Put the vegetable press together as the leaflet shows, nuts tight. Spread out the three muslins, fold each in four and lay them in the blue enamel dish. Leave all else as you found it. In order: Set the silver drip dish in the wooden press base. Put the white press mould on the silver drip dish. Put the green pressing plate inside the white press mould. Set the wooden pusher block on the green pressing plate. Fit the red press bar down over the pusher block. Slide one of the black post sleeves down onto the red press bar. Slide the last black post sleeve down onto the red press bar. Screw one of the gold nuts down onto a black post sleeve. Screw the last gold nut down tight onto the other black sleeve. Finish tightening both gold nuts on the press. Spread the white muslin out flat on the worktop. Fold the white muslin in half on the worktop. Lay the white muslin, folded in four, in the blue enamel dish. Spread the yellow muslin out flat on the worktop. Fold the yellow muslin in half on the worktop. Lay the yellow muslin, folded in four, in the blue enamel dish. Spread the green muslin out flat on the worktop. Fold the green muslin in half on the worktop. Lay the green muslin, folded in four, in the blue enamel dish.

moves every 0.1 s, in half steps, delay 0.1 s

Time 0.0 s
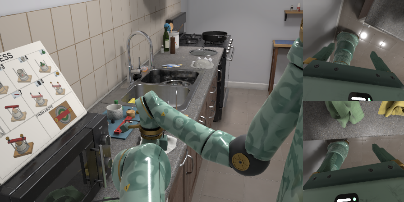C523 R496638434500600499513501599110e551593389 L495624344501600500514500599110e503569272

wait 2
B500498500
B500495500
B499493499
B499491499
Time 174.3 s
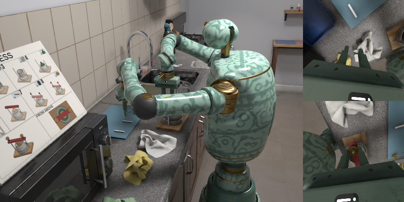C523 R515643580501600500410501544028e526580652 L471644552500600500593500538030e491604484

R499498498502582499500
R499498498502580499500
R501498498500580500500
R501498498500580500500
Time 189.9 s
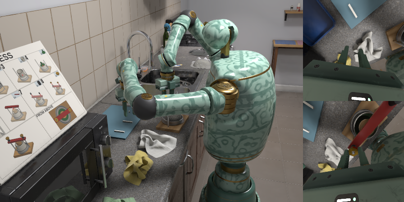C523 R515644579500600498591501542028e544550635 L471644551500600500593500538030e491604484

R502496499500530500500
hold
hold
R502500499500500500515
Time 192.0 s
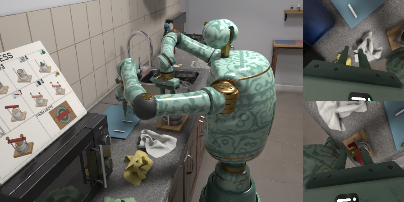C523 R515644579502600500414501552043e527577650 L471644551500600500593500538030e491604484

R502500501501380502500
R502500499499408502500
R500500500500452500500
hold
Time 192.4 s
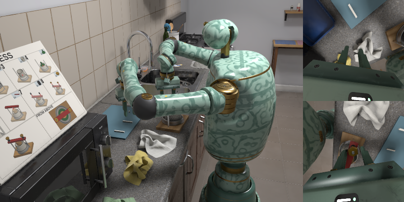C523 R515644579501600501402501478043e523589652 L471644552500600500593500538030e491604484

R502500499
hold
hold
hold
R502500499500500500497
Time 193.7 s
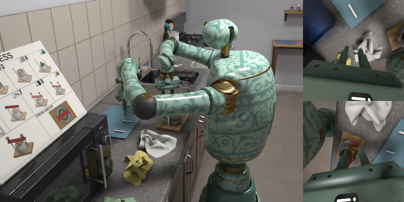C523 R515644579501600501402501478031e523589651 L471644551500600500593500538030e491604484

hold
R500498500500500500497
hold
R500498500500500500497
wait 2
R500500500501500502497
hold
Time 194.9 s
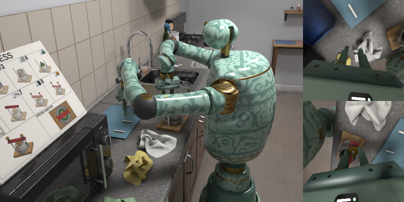C523 R515644579501600501402501479028e523588651 L471644551500600500593500538030e491604484

R499498498500578500500
R499498498499582498500
R501498498500582500500
R501498498500582500500
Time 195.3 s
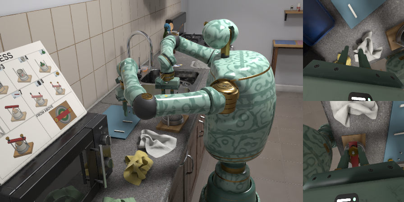C523 R515644579501600500408501538028e527578650 L471644552500600500593500538030e491604484

R501498498500580500500
R499498498499580498500
R501498498499580498500
R501496498500582500500
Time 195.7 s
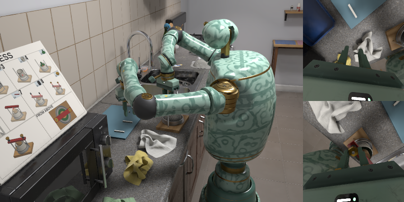C523 R515644579501600500439501579028e529572649 L471644552500600500593500538030e491604484

R501496498500582500500
R501496498500580500500
R501496498499580498500
R501496498499580498500
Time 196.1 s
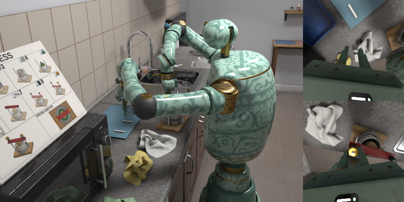C523 R516644579501600499502501600028e535562644 L471644552500600500593500538030e491604484

R501496498500580500500
R499496498502580499500
R499496498502580499500
R499496498500580500500
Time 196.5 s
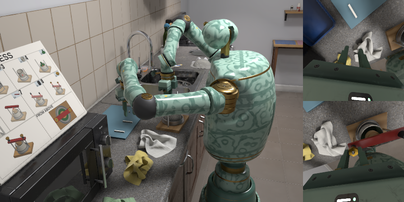C523 R515644579501600499552501586028e539556640 L471644552500600500593500538030e491604484

R502496499500580500500
R502496499500580500500
R502496499500576500500
R502496499500546500500
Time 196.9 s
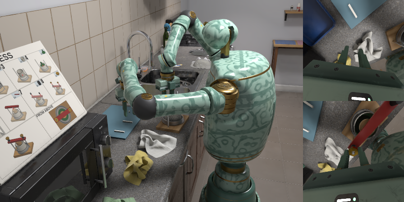C523 R515645579500600498591501541028e545550633 L471644551500600500593500538030e491604484

R502496501500516500500
hold
hold
R502500499500500500515
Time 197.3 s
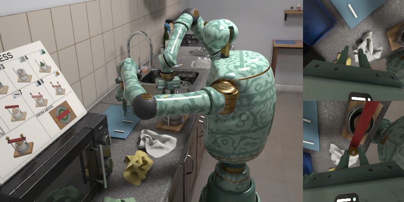C523 R515644579500600498598501522028e547548631 L471644551500600500593500538030e491604484

hold
hold
hold
hold
R501498502502500499500
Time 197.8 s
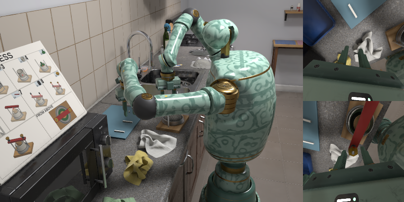C523 R515644579500600498598501521043e547548631 L471644551500600500593500538030e491604484

Re491508506
R502500499502500499500e487510512
R502500499502500499500e489508507
hold
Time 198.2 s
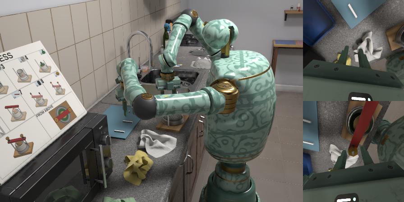C523 R515644579500600499598500522043e546549632 L471644551500600500593500538030e491604484

hold
hold
R501500502500492500500
R501500502500450500500
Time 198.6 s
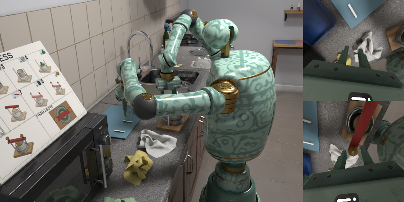C523 R515644579500600500597500524043e545549632 L471644551500600500593500538030e491604484

R501500502500406500500
R498500501499382502500
R496500501499380502500
R498500501501378502500
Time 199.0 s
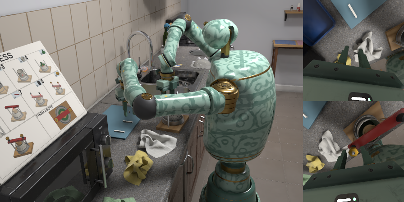C523 R515644579500600499553501585043e537559642 L471644552500600500593500538030e491604484

R500500500501378502500
R502500499500380500500
R502500501500378500500
R502500501501378502500
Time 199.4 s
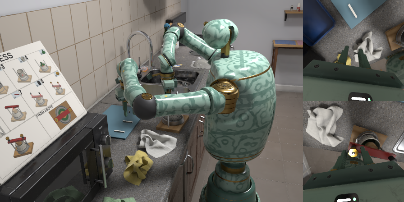C523 R515644579500600500476501597043e531568647 L471644551500600500593500538030e491604484

R502500501501380502500
R502500499500380500500
R500500500500380500500
R500500500501380502500
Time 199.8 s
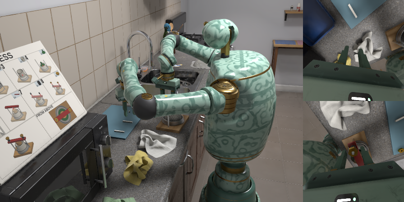C523 R515644579501600500409501542043e526580651 L471644551500600500593500538030e491604484

R502500501499388502500
R502500501500428500500
R502500499500474500500
hold
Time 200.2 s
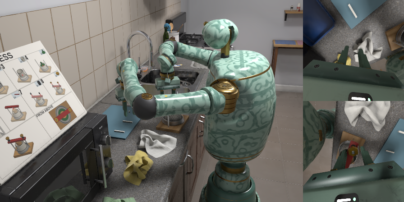C523 R515644579500600500402500478043e523590652 L471644552500600500593500538030e491604484

hold
hold
R500500500500502500497
hold
R500498500500500500497
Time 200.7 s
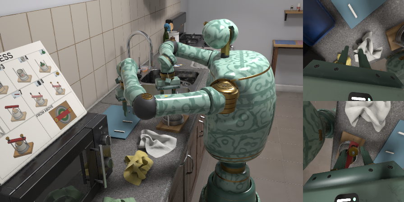C523 R515644579500600499402500479040e523591652 L471644551500600500593500538030e491604484

hold
R502500501500500500497
R502500501
R502500499500500500497
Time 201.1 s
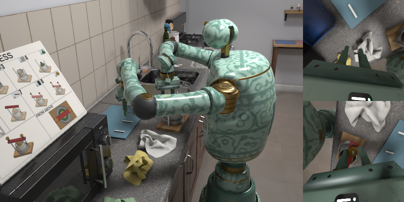C523 R515644579500600499402500479034e523591652 L471644551500600500593500538030e491604484

hold
R500498500500500500497
hold
R500498500500500500497
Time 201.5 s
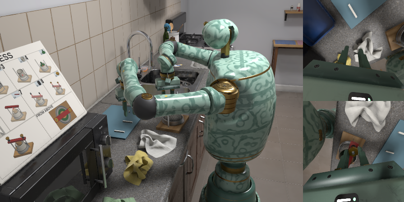C523 R515644579500600499402500478028e523591652 L471644551500600500593500538030e491604484

hold
R500500500500500500497
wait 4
R502500499500516500500
R502500499500546500500
R502500499502568499500
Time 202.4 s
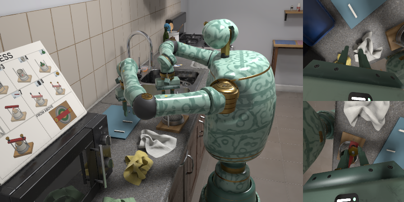C523 R515644579500600499401500487028e523590652 L471644552500600500593500538030e491604484

R500498500502576499500
R500498500500576500500
R499498498500576500500
R499498498500576500500
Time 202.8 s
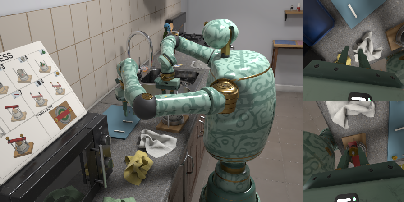C523 R515645579500600499409500541028e526582651 L471644551500600500593500538030e491604484

R499498498500568500500
R500498500500544500500
hold
R500498500500502500500
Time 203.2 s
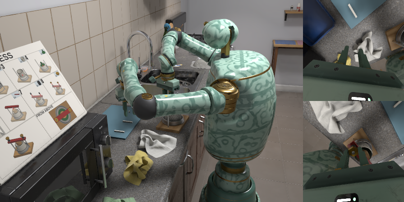C523 R515645579500600499433501574028e528575650 L471644551500600500593500538030e491604484

hold
R500498500500500500515e507486494
hold
hold
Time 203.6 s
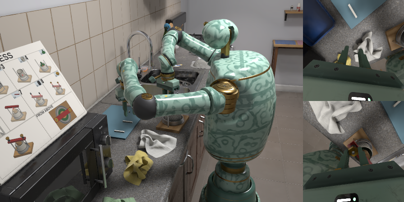C523 R515645579500600499433501574028e529574649 L471644551500600500593500538030e491604484

hold
hold
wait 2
R500500500500500500497
hold
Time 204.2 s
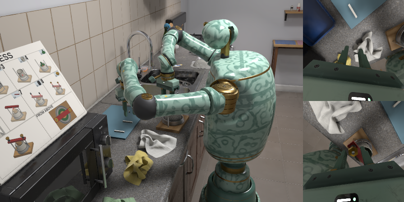C523 R515644579500600499433501574043e529573649 L471644551500600500593500538030e491604484

hold
R502498499500500500497
hold
R502500499500500500497
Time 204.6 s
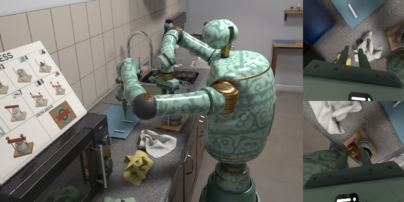C523 R515644579500600499433501574037e529573649 L471644551500600500593500538030e491604484

hold
R500500500500500500497
hold
R502498499500500500497
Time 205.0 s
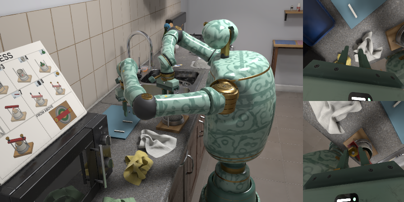C523 R515645579500600499433501574031e529573649 L471644551500600500593500538030e491604484

hold
R501498502500500500497
hold
R501498502500500500497
hold
hold
R502498499
hold
hold
R502498501500500500497
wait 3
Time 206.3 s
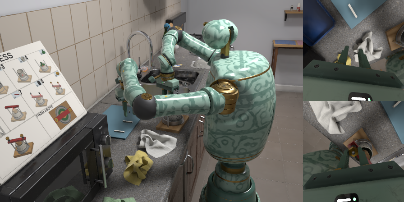C523 R515644579500600499433501574028e529573649 L471644551500600500593500538030e491604484

hold
R502498499500490500500
R502498499500474500500
R502498499500462500500
R502498501501458502500
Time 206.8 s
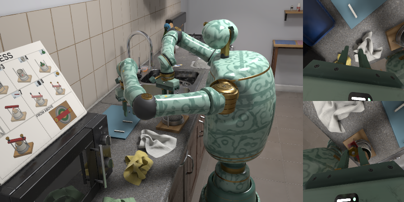C523 R515644579501600500424501565028e528574649 L471644552500600500593500538030e491604484

R501500502501458502500
R501500502500458500500
R502500501500458500500
R502498499500458500500
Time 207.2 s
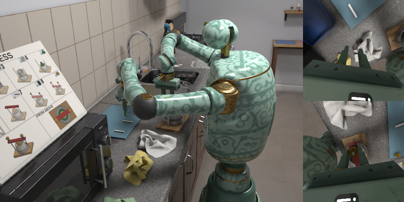C523 R515644579500600500408500539028e527578650 L471644551500600500593500538030e491604484

R502498499500460500500
R502498499500458500500
R502500499500458500500
R502500501500458500500
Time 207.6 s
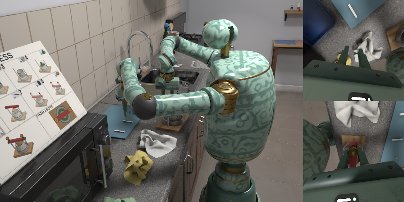C523 R515644579500600500400500508028e525582651 L471644551500600500593500538030e491604484

R502500501500458500500
R502500501500462500500
R502500499500476500500
hold
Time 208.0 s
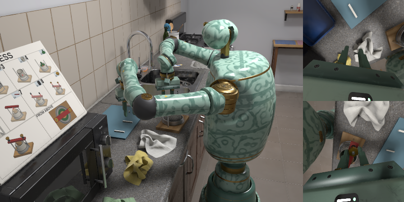C523 R515644579500600500402500480028e524586651 L471644551500600500593500538030e491604484

hold
hold
R502500501500476500500
R502500499498432501500
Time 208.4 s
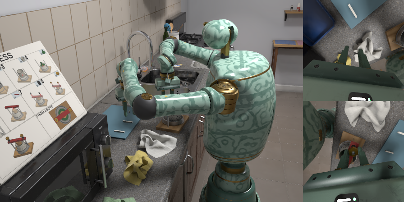C523 R515644579500600500403500477028e524587651 L471644551500600500593500538030e491604484

R502500499498402501500
R502498499500392500500
R502498501501390502500
R502498499499388502500
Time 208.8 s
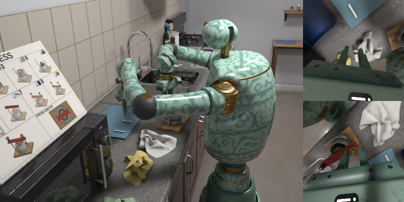C523 R515644579500600500449500414028e521597651 L471644551500600500593500538030e491604484

R500498500498388501500
R500498500500390500500
R502498501500390500500
R502500499498390501500
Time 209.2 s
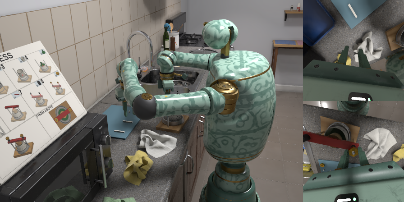C523 R515644578500600500528500404028e519607649 L471644551500600500593500538030e491604484

R502500499498390501500
R502500499500390500500
R504500499500390500500
R504500501498392501500
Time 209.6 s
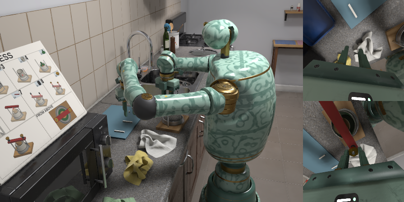C523 R515644578500600500584500446028e519613647 L471644551500600500593500538030e491604484

R502500501498390501500
R502500501500390500500
R502500501500390500500
R502500501500390500500
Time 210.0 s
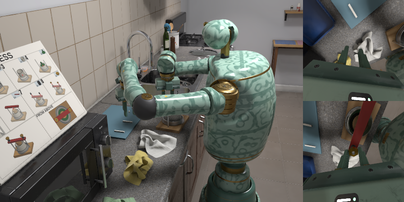C523 R515644578500600500597500525028e519620644 L471644551500600500593500538030e491604484

R502498501500416500500
R502498501500460500500
R502500501500490500500
hold
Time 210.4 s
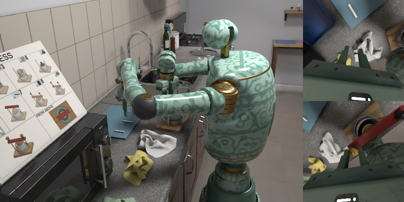C523 R515644578500600500574500567028e519623643 L471644551500600500593500538030e491604484

hold
R502496499500500500500
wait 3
R502498499500500500515
hold
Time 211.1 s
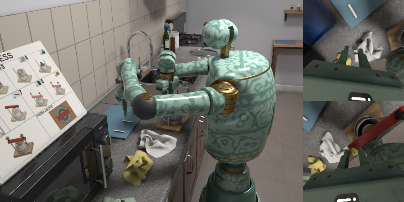C523 R515644578500600500574500568029e519623643 L471644552500600500593500538030e491604484

hold
hold
hold
R501500502500526500500
R501500502500574500500
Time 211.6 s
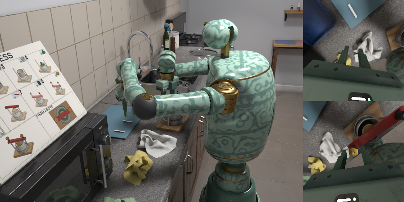C523 R515644578500600500575500566043e519623643 L471644551500600500593500538030e491604484

R500500500500610500500
R502498499500620500500
R502498501500620500500
R501498502500620500500
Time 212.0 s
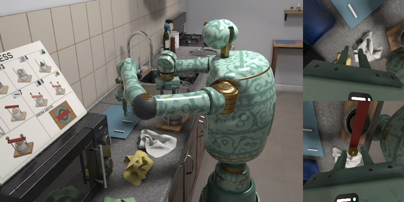C523 R515644578500600500599500483043e519614647 L471644551500600500593500538030e491604484

R500498500500622500500
R500498500499620498500
R500498500499620498500
R502498499500622500500
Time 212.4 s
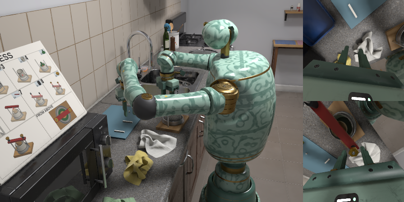C523 R515644578501600500548499412043e520602650 L471644551500600500593500538030e491604484

R502498501500622500500
R502498499499622498500
R500498500499620498500
R500498500502618499500
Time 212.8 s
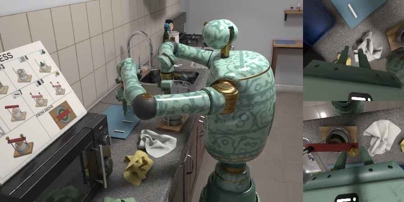C523 R515644578500600499472499404043e522591652 L471644552500600500593500538030e491604484

R502498499500594500500
R501498498500548500500
hold
hold
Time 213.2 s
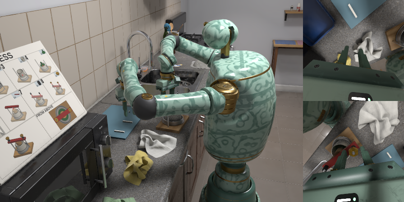C523 R515644578500600500426500433043e525582651 L471644551500600500593500538030e491604484

hold
hold
R502498501500500500497
hold
R502500499500500500497
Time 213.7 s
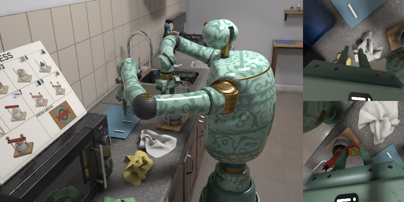C523 R515644578500600500426500432040e525582651 L471644551500600500593500538030e491604484

hold
R500500500500500500497
R500498500
R502498499500500500497
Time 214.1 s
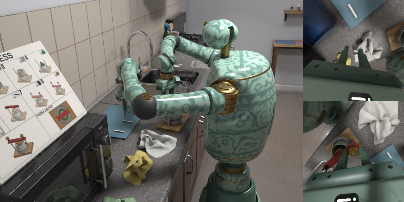C523 R515644578500600500426500432034e525582651 L471644551500600500593500538030e491604484

R502498499
R502500499500500500497
hold
R500500500500500500497
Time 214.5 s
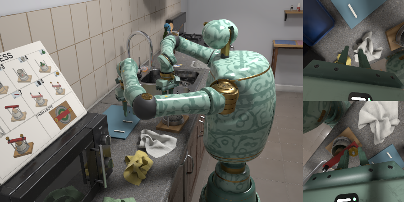C523 R515644578500600500426500432028e525582651 L471644551500600500593500538030e491604484

hold
R500498500500500500497
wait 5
R500498500500474500500
R501498502500430500500
R502500501498398501500
